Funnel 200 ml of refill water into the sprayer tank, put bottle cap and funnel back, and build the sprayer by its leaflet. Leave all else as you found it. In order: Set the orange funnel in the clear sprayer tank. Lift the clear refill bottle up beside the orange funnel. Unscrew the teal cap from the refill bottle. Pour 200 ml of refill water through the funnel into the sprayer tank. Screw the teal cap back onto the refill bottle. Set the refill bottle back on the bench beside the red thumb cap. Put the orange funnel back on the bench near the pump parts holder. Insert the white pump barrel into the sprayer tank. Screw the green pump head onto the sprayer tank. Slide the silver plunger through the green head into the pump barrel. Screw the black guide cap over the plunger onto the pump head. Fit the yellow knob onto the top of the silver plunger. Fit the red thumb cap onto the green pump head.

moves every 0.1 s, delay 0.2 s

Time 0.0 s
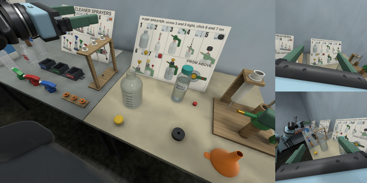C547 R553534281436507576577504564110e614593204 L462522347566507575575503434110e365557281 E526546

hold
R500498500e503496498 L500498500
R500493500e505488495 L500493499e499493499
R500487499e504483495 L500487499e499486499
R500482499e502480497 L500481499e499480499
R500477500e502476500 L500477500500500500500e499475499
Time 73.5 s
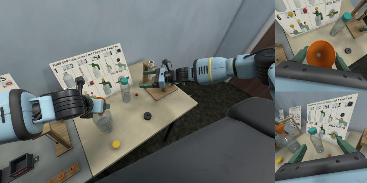C547 R506613375407531520521500598100e601549322 L459608327505582557600500491080e389551257 E476547

L500487500500500500497
L500473500500500499500
L500458500501499496500
R500499498499500500494 L498448500502498491500
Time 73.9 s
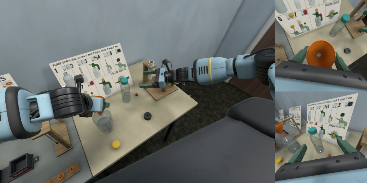C547 R506613376407531521522500597100e601549322 L459602328506582557600500490080e388548258 E476547

R498492491495501501500 L497441500504496480500
R495483482490503502486 L495442499505494470500
R492473470485504503500 L493452498506493465500
R491466461481505505489 L493464498507493463500
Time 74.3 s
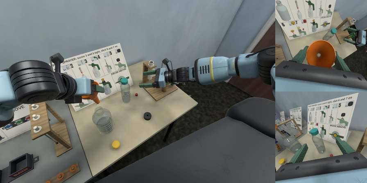C547 R505609372407531521524508597083e603546320 L458577328525575562596472496080e380543249 E476547

R490462458479505505500 L493479499507493463500
R489461457478505506489 L493490499507492463500e485534464
R486461457476505506500 L492495498507492463500
R484462459475505506495 L491496498507493464500
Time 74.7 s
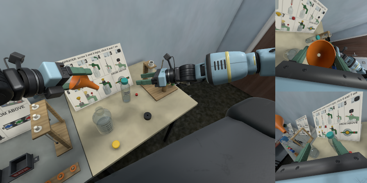C547 R500593353406530518529539587061e613540314 L454566327551546573566425501080e372555232 E476547

R482470467478505506500 L492500498506495470500
R481477476481504505500 L494502498505496476500
R481481481482504505500e498518503 L496503499505496478500e507534485
R477479481481504506500e493522506 L496505499504496479500e510536486
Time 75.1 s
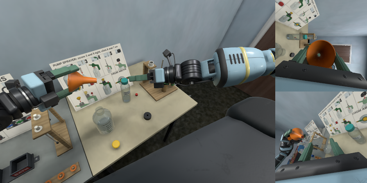C548 R493579339405528516532568566056e616541311 L450565326559513580525403498080e371571222 E476547

R471478481476505507500e485526511 L495507498504496478500e517543485
R467478482474506507500e478527515 L493509498505496477500e524548483
R462479484474507507500e469529518 L494509499504496480500
R459481486475506507500e461529520 L495508499503497485500
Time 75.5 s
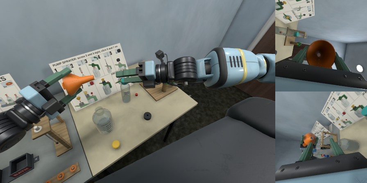C548 R481569330404525514529589537056e610551315 L447567326553489584491401492080e377588214 E476547

R464489491482504505500e463523517 L497504499502498491500
R472499498e471515511 L498502500
R484501501e483507506
R495501501
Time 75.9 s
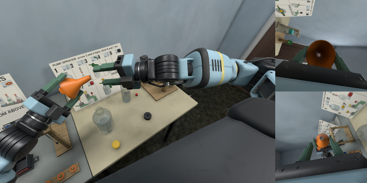C547 R466565328404523514524596510056e595561323 L446569326548478585476403489080e384598212 E476547

L501502500
R500499500
hold
R494503500
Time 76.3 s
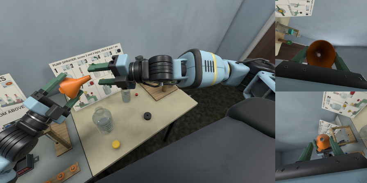C547 R464566327403522514524596511056e593562324 L445569325547479585477403489080e385599210 E476547

R486506499500499500500
R478508500 L500500500500500499500
R474508502
R476506503e477505505
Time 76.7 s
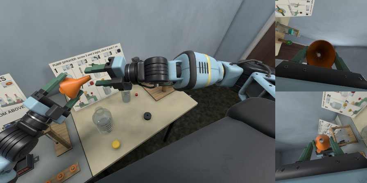C547 R458568327403522513524596511056e587565325 L445569325547478586476404489080e385599211 E476547

R481504502
R489502501
R496502500
hold
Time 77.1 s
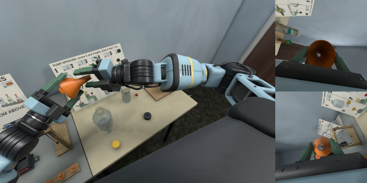C548 R450570328403522513524596511056e579567326 L445569326548478585476404489080e384599211 E476547

R500500500500499501495
hold
R500500500500500500500
R500500500500501499495
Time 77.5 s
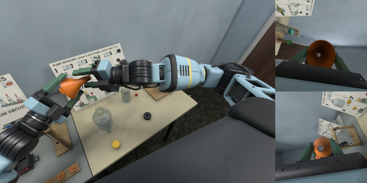C548 R450570328403521513523597511051e578567326 L445569326548478585476404489080e384599211 E476547

R500500500
R500500500500500500495
hold
R500500500500500500495
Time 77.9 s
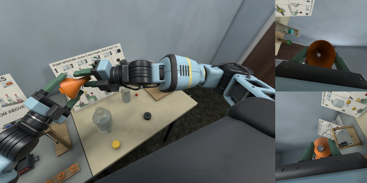C548 R450570328403522513524597511041e578567326 L445569325548478585476404489080e384599211 E476547

hold
R500500500500500500495
hold
R500500500500500500495
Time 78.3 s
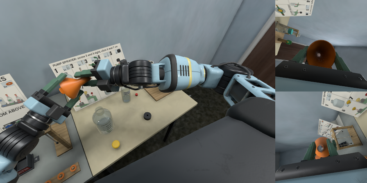C548 R450570328403522513524597511031e578567326 L445569325548478585476404489080e384599211 E476547

hold
R500500500500500500495
hold
R500500500500500500495 L500500500500500500497
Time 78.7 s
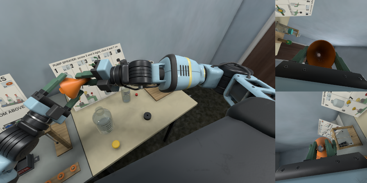C548 R450570328403522513524597511023e578567326 L445569325548478585476404489080e384599211 E476547

hold
L500500500500500500497
hold
R500500500500499500505 L500500500500500500497
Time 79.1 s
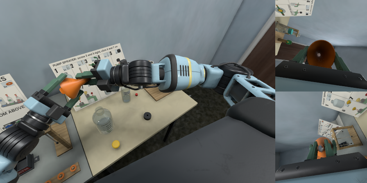C548 R450570328403522514524597511022e578567326 L445569325548478585476404489078e384599211 E476547

hold
R500500500500500500500
L500500500500500500497
L500500500500500500532
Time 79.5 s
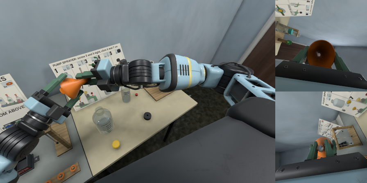C548 R450570328403522513524597511022e578567326 L445569325548478585476404489078e384599211 E476547

hold
hold
hold
hold
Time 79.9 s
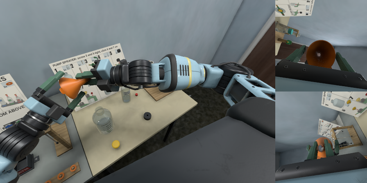C548 R450570328403522513524597511023e578567326 L445569325548478585476404489110e384599211 E476547

L496502492
L490504482
R500500499500500500505 L482497474
L476484472
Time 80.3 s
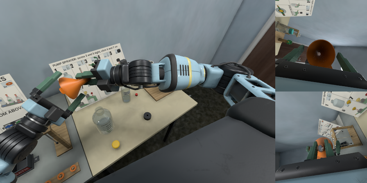C548 R450570328403522513524597511023e578567326 L443570322548478585476404489110e383598206 E476547

R508505502500501497500 L474469476
R518513507500503493500 L473455483
R531521511501506488500e524487497 L473447488
R542529515502508484500e530483495 L473446489
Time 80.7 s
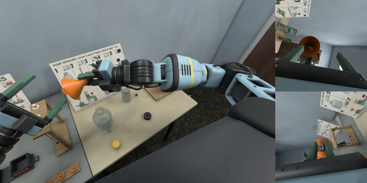C548 R454572329405527515529595511023e582566326 L432557311548478585476404489110e373585196 E476547

R546532516501508482500e531484493 L475450489
R546532515501507482500e527486492 L477455489
R546532515501508482500e525488491 L479461491500499500500
R549533517502509481500e523490490 L484471493
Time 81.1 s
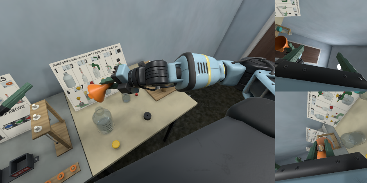C548 R473586335417549526553585508023e595559322 L421535306548479585476403489110e364561189 E476547

R551534517502509480500e521491490 L490481495
R553535517501509479500 L495492498
R553533517501509479500 L498498500
R553533517502509480500
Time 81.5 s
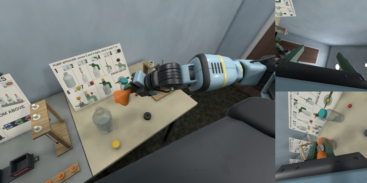C548 R495601343439570538576565501023e605555318 L417526304548479585477403489110e363551185 E476547

R553533517502509480500e513498492
R553533516501509480500e509498494
R554532517502509479500e506501495
R554532516502509479500e504503496
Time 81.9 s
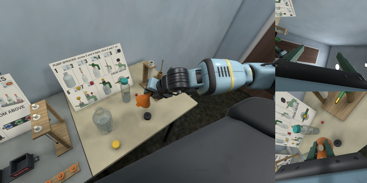C548 R519615350469583545592539491023e610555314 L416527304548479585477403489110e363551185 E476547

R554531516502509480500e503504497
R553531515502509480500e501506498
R546532513502508483500e498508500
R530534509501506489500
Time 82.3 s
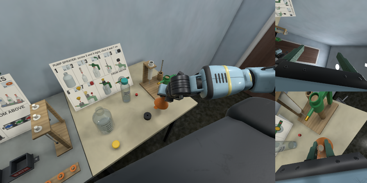C548 R543630357502587550597509479023e612557312 L417527304548479585477403489110e363551185 E476547

R516533504500503493500 L500501501500500499500
R505523502
R500515500
hold
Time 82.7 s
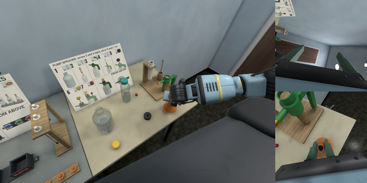C548 R552643359515585550596498474023e609561313 L417527304548479585476404489110e363551185 E476547

hold
hold
hold
L500500500
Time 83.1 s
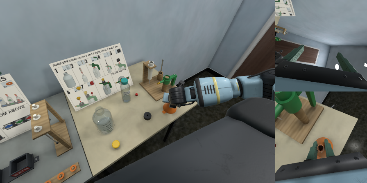C548 R552644359515585551596499474023e609562313 L417527304548478585476404489110e363551186 E476547

R500500500500500500500
hold
hold
hold
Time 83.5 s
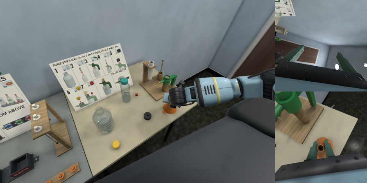C548 R552644359515585551596499474023e609562313 L417527304548478585476404489110e363551185 E476547

R500500500500500500532
hold
hold
hold
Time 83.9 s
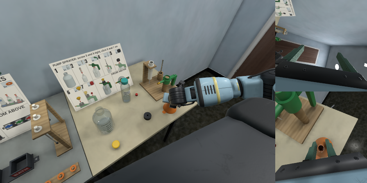C548 R552644359515585551596499474044e609562313 L417526304548478585476404489110e363551185 E476547

hold
hold
R499497498
R498489492499500500500
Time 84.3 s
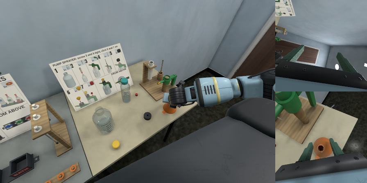C548 R552644359515585551596499474055e609562313 L417526304548478585476404489110e363551185 E476547

R496477488499499500500
R491462489501497500500
R487451494502494500497
R484446503502490500500
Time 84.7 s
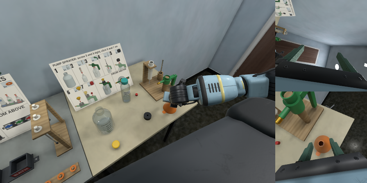C548 R549631355513585552597499477053e612559312 L417526304548478585476404489110e363551185 E476547

R481446512502487500500e502479502
R480448521502486500500e496479505
R478454530503487500500
R476463540503487500500
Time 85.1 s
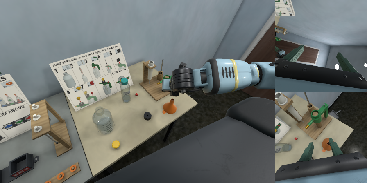C548 R542610360504583556600499494052e613550313 L417526304548478585476404489110e363551185 E476547

R476472547502487500500
R476478551502488501500
R476484552503490501500e476494515
R478490549503491501500
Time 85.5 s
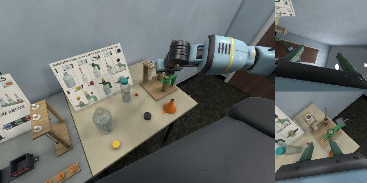C548 R530596383491581558599500515052e606547318 L417527304548479585476404489110e363551185 E476547

R482497542502493501500
R490509529501496500500
R495513516
R499510506
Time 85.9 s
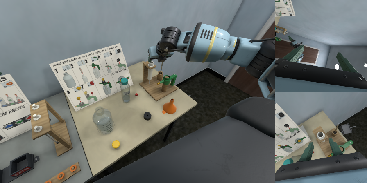C548 R523597399486580559597500524052e595547324 L416527305548479585476404489110e363552185 E476547

hold
hold
hold
R498510508
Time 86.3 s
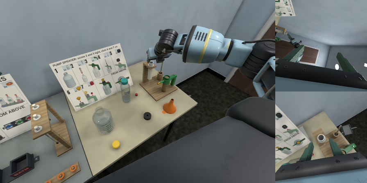C548 R523598400486579559597500524052e594548324 L416527304548478585476404489110e363551185 E476547

R497519515
R496522516
R496518514
R498511508
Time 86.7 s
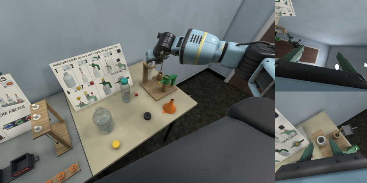C548 R522604405486579559597500524052e590551326 L416527305548479585476404489110e363552186 E476547

hold
hold
R500500500500500500495
hold
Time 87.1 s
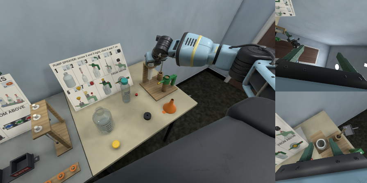C548 R521607407486579559597500524052e588552326 L417527304548478585476404489110e363551185 E476547

hold
R500500500500500500495
hold
R500500500500500500495
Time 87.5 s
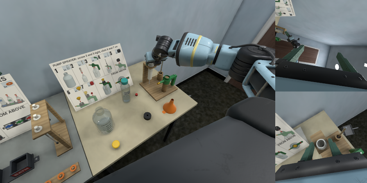C548 R521607407486579559597500524042e588552326 L416527304548478585476404489110e363551185 E476547

hold
R500500500500500500495
hold
R500500500500500500495
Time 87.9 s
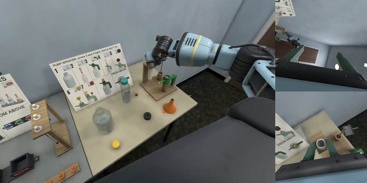C548 R521607407486579559597500524032e588552326 L416527304548478585476404489110e363551185 E476547

hold
R500500500500500500495
hold
R500500500500500500495
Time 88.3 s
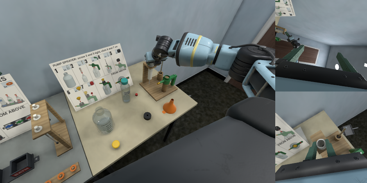C548 R521607407486579559597500524028e588552326 L416527304548478585476404489110e363551185 E476547

hold
hold
R500488500 L506506508502501506500
R500473500e503486501 L514513517503502512500
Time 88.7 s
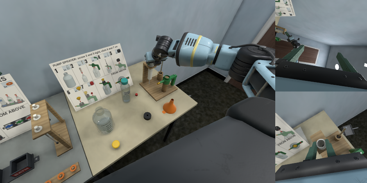C548 R521607407486579559597500524028e588552326 L416527304548478585476404489110e363551185 E476547

R500458500e503480501 L521521522505502519500
R500449499e503479500 L524531521507503526500
R500441500e500476500 L522540507509504532500
R501442499e498477500 L517549492509505535500
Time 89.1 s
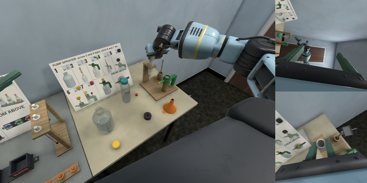C547 R521590407485579559597500525028e589545327 L425536313555486582504402481110e363551196 E476547

R499440498e497476499 L514551485509505535500
R496446494500499500500 L514552484509505535500
R483464479500495500500 L513552484509505535500
R469483464500491500500 L512551484509505535500
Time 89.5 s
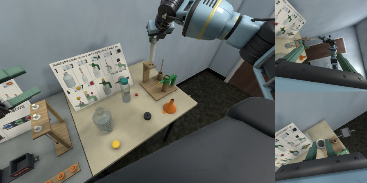C548 R521565406485579559597500525028e588534326 L432558308563506577551421465110e362547196 E476547

R463491456500489500500 L512551485509504535500
R462493453500488500500 L512550485509504535500
R461494453500488500500e494493501 L510547486508505533500
R461494453499489500500 L508542488507504530500e501490518
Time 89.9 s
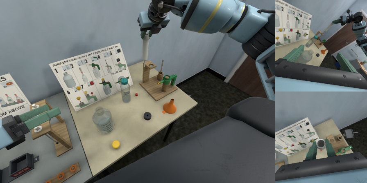C548 R506559387476579556592500540028e587532326 L437580301559528576580464452110e362542199 E476547

R461494453499489500500 L506533491505503522500e501493517
R461494452500488500500 L504522493503502514500e502495514
R462493452500488500500 L502510497502501507500e501497508
R462494453500488500500 Le500499503
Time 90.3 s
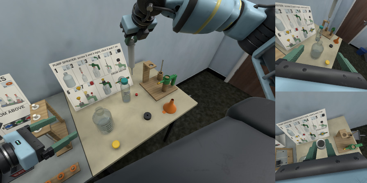C548 R488556366466579551583500555028e581528327 L440594297550540577584498446110e363538205 E476547

R462495453500488500500
R462493453500489500500
R462498452499489500500
R463505454499489500500e468494500
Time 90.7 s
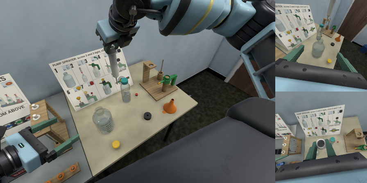C547 R472553346458579544572500569028e569526330 L440596297549540577585500447110e364539205 E476547

R468519460500490500500
R475529469500492501500
R485530481500495501500
R493522491500497500500 L501499500500500501500
